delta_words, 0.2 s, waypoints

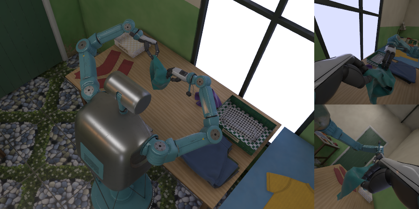R 106 1225 1053, -46 82 35, -65 -58 49, 1, tips 15 41 123, 21 56 125, 4 57 125. L 8 1167 1157, 18 74 -64, -96 0 -27, 0, tips 16 -44 122, 22 -57 125, 4 -55 124. Base. Camera 1538, 2 82 58, 100 -3 0

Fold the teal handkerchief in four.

R right 0 ccw 1 open 15t500490501i500505501m500505501 L away 1 tipaway 0t502488495i499511495m500503499 B500500500
